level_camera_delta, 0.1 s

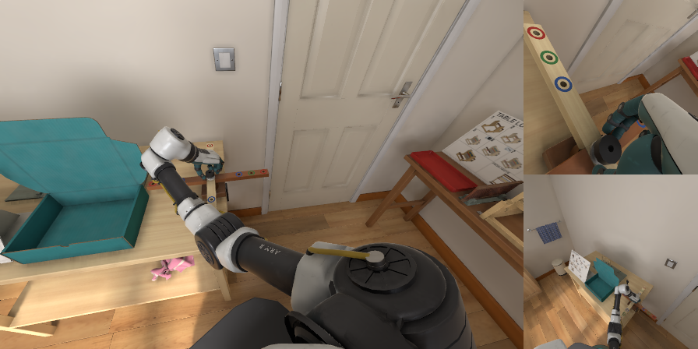R -180 517 524, 0 100 0, 73 0 68, 38, tips 15 20 124, 23 74 126, 6 74 125, -10 40 63, -21 39 56. Base. Head -40 42. Camera 622, 3 70 71, 100 -4 0

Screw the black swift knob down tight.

R501499499500443500501t500500500i500500500m500500500r500500503l500500503 B500500500 E500500
